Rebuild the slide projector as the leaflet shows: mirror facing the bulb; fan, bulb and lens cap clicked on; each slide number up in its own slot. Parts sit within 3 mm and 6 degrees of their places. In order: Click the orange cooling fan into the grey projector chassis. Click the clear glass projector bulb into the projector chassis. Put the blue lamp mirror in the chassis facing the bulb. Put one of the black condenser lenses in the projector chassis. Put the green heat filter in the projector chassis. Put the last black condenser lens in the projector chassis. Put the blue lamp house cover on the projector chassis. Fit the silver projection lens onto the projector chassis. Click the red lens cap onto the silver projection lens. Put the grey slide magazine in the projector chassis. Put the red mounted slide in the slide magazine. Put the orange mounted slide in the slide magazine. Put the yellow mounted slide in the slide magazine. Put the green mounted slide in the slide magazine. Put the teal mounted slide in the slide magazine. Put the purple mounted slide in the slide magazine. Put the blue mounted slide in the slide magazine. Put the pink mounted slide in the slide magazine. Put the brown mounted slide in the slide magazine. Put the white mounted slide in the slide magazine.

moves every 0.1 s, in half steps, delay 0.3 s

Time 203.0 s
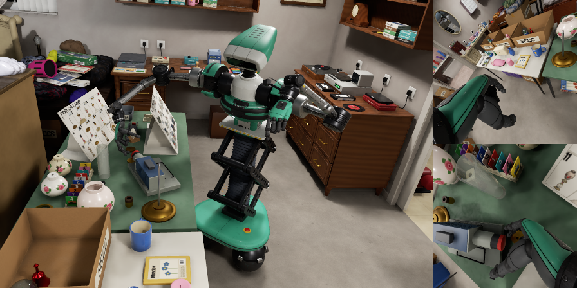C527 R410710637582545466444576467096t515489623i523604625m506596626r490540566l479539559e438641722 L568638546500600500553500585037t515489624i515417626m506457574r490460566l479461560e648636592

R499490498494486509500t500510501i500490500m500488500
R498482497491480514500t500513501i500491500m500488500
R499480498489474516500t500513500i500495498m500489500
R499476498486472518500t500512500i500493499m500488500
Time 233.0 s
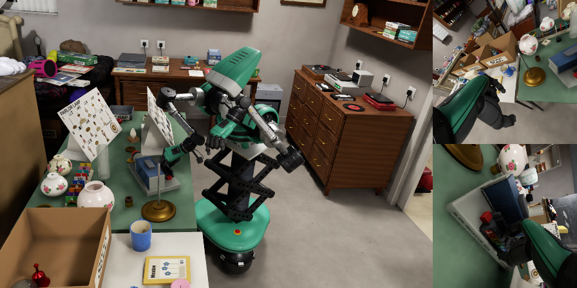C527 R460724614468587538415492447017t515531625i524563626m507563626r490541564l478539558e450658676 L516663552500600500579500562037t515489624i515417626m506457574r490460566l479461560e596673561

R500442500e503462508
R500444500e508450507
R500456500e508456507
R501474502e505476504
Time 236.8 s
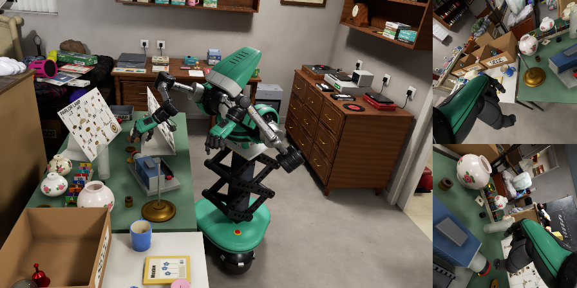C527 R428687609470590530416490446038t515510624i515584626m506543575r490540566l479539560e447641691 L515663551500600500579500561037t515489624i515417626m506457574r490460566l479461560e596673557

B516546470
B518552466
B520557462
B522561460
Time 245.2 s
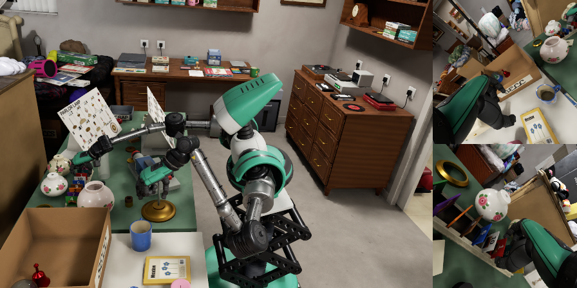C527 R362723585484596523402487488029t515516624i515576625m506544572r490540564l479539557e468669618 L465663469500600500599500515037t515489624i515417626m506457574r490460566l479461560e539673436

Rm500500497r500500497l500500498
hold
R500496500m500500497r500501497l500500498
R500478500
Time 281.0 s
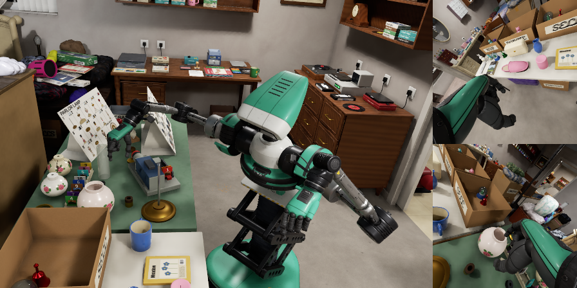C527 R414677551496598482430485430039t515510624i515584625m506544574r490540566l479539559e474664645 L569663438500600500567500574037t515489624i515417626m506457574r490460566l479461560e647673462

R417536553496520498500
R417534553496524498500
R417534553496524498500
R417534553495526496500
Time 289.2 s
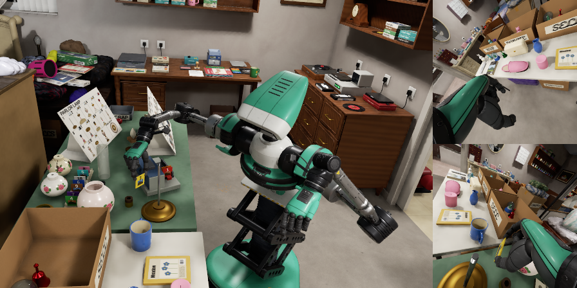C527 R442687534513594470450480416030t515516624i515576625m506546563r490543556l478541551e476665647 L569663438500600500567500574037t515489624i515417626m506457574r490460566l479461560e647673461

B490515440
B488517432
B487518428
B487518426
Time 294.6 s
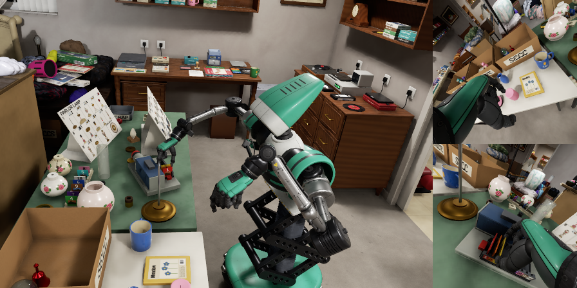C527 R458717605501595470415485450029t515517624i515577625m506546563r490543556l478541551e542667687 L523663460500600500595500532037t515489624i515417626m506457574r490460566l479461560e602673442

R501502502t500503500i500497500
Rt500499500i500501500
Rt500499500i500501500
Rt500498500i500501500
Rt500498500i500501500
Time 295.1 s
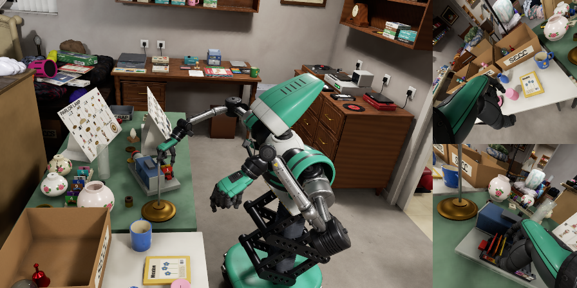C527 R458717605501595470415485450031t515516624i514578626m506546563r490543556l478541551e542667687 L523663460500600500595500532037t515489624i515417626m506457574r490460566l479461560e602673442

Rt500498500
hold
R501496502
R501480502
R500460500
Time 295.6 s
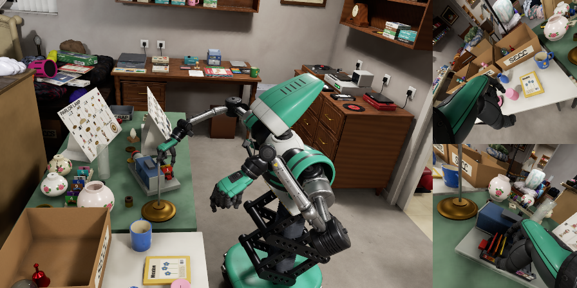C527 R458717605501595470415485450034t515514624i514580626m506546563r490543556l478541551e542667687 L523663460500600500595500532037t515489624i515417626m506457574r490460566l479461560e602673442

R495446494500502500500
R488442487499502498500t500498500i500503500m500499505r500499502l500499503
R468446471492506496500t500496500m500498507r500498506
R448454451488512494500m500498507r500498504l501497504
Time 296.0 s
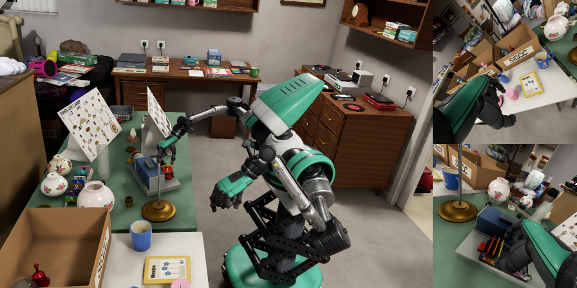C527 R458710605500595470414485451035t515513624i514580626m506546563r490543556l478541551e542667687 L523663460500600500595500532037t515489624i515417626m506457574r490460566l479461560e602673442

R436468438486514495500m500500506r500498506l501499504
R428476431486514495500i501501500m500500505r500499505l501499504e426500451
R425486431485516496500
R425494431485516496500r500500502l500500502
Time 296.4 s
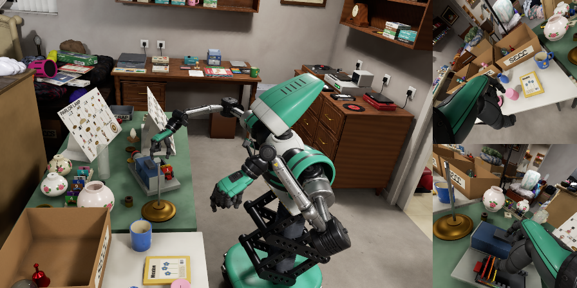C527 R449700595502593463411485458038t515510624i514583626m506543571r490541561l479539556e531668681 L523663460500600500595500532037t515489624i515417626m506457574r490460566l479461560e602673442

R427508433484516495500r500500501
R428516434484516495500
R434524439486514498500
R443524448492510499500
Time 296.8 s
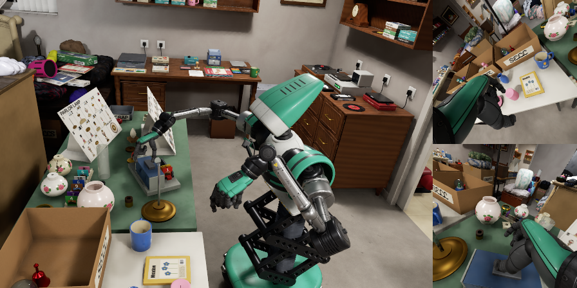C527 R433699580502588453406485469039t515509624i515584626m506543574r490540565l479539559e517669669 L523663460500600500595500532037t515489624i515417626m506457574r490460566l479461560e602673442

R458520464494506499500
R470512477
R486506491
R496502498
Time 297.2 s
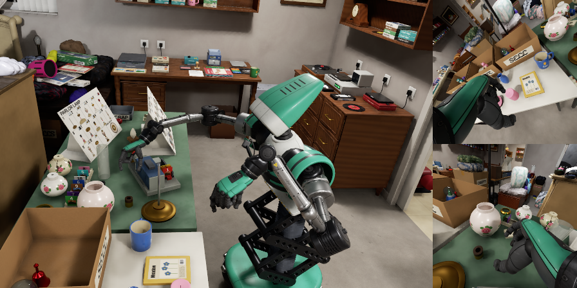C527 R422702569501585447404486476039t515509624i515584626m506543574r490540566l478539559e509671659 L523663460500600500595500532037t515489624i515417626m506457574r490460566l479461560e602673442

hold
hold
hold
hold
hold
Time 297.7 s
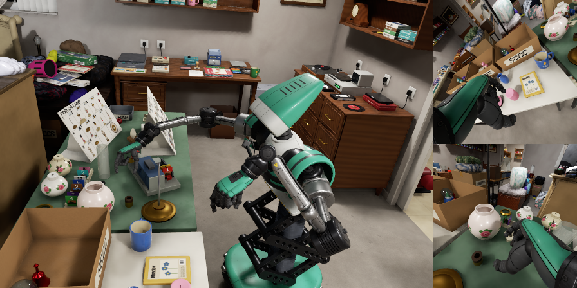C527 R419704567500584446404485477039t515509624i515584626m506543574r490540566l478539559e507672655 L523663460500600500595500532037t515489624i515417626m506457574r490460566l479461560e602673442

R501500502
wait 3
B502500499
B506500499
B513499500
B519498500
B525498500
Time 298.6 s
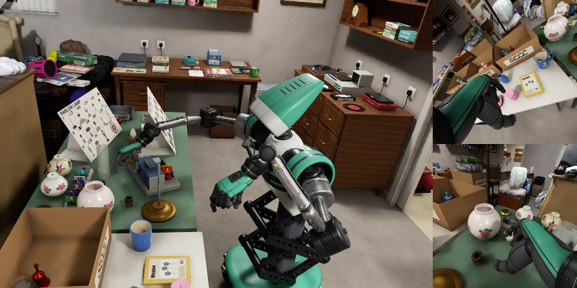C527 R419703568500584446404485477039t515509624i515584626m506543574r490540566l478539559e506672655 L522663460500600500595500532037t515489624i515417626m506457574r490460566l479461560e601673442

B530498499
B533497499
B535497500
B536497500
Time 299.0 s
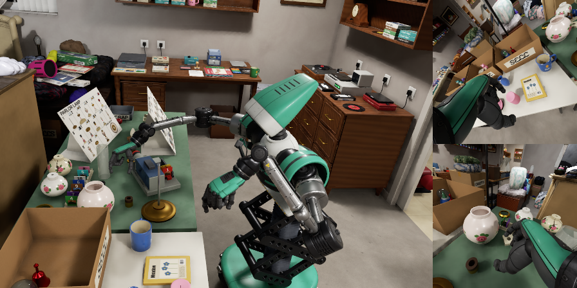C527 R410704566500584446404485477039t515509624i515584626m506543574r490540566l478539559e496672653 L513663458500600500595500532037t515489624i515417626m506457574r490460566l479461560e591673439

B535497499
B532497499
B528497500
B523498500
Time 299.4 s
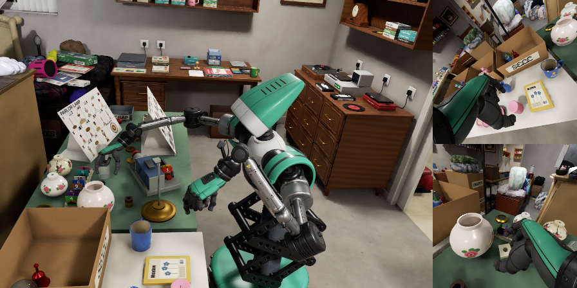C527 R395704563500584446404485477039t515509624i515584626m506543574r490540566l478539559e482672649 L498663455500600500595500532037t515489624i515417626m506457574r490460566l479461560e576673436

B517499500
B511499500
R503496500
hold
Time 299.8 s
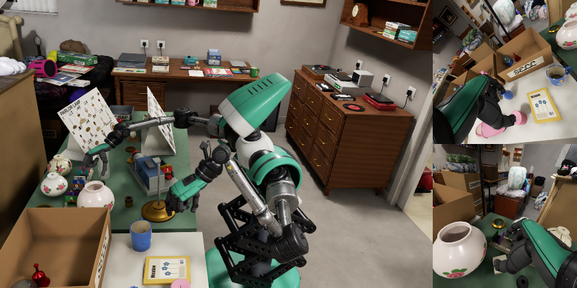C527 R384704560500584446404485477039t515509624i515584626m506543574r490540566l478539559e472672647 L487663452500600500595500532037t515489624i515417626m506457574r490460566l479461560e566673434

hold
hold
hold
hold
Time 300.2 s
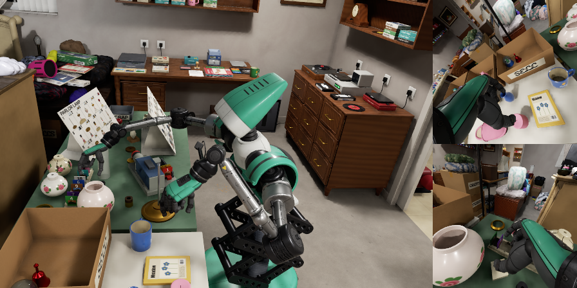C527 R383704560500584446404485477039t515509624i515584626m506543574r490540566l478539559e471672647 L486663452500600500595500532037t515489624i515417626m506457574r490460566l479461560e565673434

hold
hold
R490500490499502498500
R476502478496504498500
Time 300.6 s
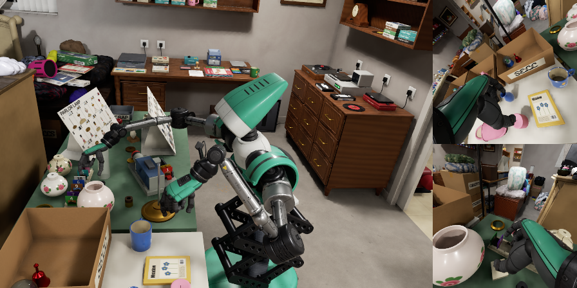C527 R382704560500584446404485477039t515509624i515584626m506543574r490540566l478539559e471672647 L486663452500600500595500532037t515489624i515417626m506457574r490460566l479461560e565673434

R458506461493506498500
R447508450490508497500
R446508445488510497500
R454506452489512498500
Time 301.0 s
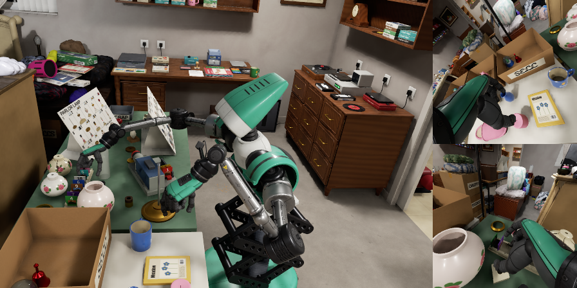C527 R379704557500583444403486479039t515509624i515584626m506543574r490540566l478539559e468673641 L486663452500600500595500532037t515489624i515417626m506457574r490460566l479461560e565673434

R468504464492510499500
R482502476494506499500
R492500489497504500500
hold
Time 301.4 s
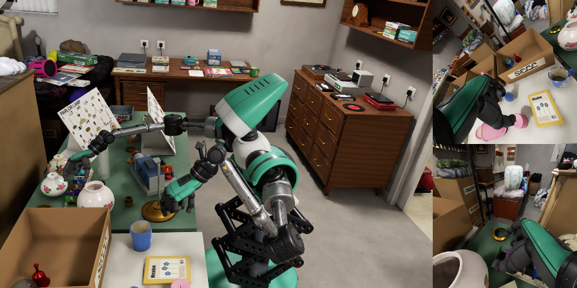C527 R370705547499579439402487486039t515509624i515584626m506543574r490540566l478539559e464675629 L486663452500600500595500532037t515489624i515417626m506457574r490460566l479461560e565673434

hold
R500500500
hold
hold
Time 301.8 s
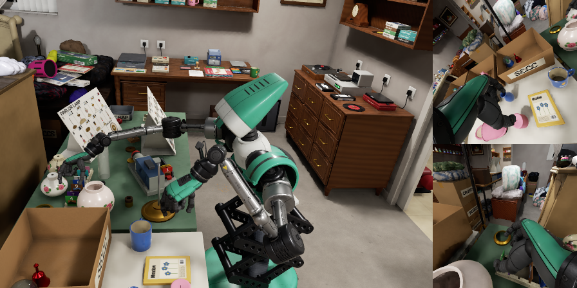C527 R367706544497577437401488489039t515509624i515584626m506543574r490540566l478539559e463676624 L486663452500600500595500532037t515489624i515417626m506457574r490460566l479461560e565673434

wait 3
R500498500
hold
hold
R500498500
hold
R500500500
R500514497
R499530496
R499544496
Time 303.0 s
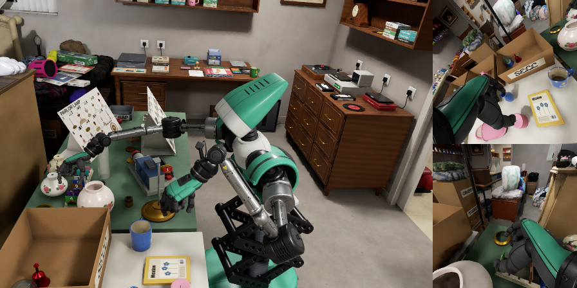C527 R367706543497577437401488489039t515509624i515584626m506543574r490540566l478539559e463676624 L486663452500600500595500532037t515489624i515417626m506457574r490460566l479461560e565673434

R500550497e502516493
R502552499
R500546500
R500538500
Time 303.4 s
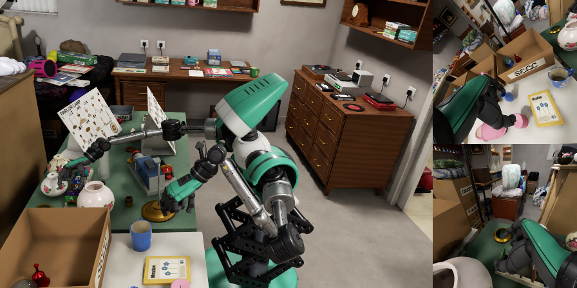C527 R367714543497577437401488489039t515509624i515584626m506543574r490540566l478539559e463679622 L486663452500600500595500532037t515489624i515417626m506457574r490460566l479461560e565673434

R500526500
R502512499
hold
hold
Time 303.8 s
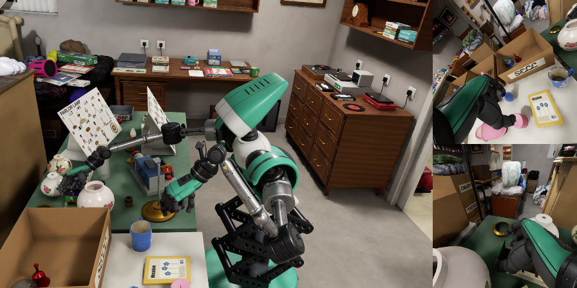C527 R366723543497577437401488489039t515509624i515584626m506543574r490540566l478539559e464683620 L486663452500600500595500532037t515489624i515417626m506457574r490460566l479461560e565673434

Rt501503501i500498500
Rt501505501i500496500
Rt500505500i500495500
Ri500495500
Rt500503500i500495500
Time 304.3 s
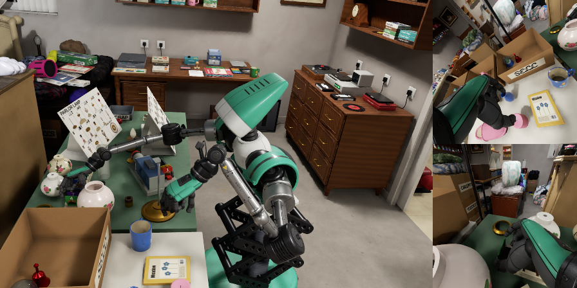C527 R367723542497577437401488489036t515512625i515582626m506543574r490540566l478539559e464683620 L486663452500600500595500532037t515489624i515417626m506457574r490460566l479461560e565673434

Rt500503500i500495500
Rt500501500i500498500
Rt500506499i500494499m500500499r500500499l501500499
Rt501510498i501490498m500500497r500500497l501500497
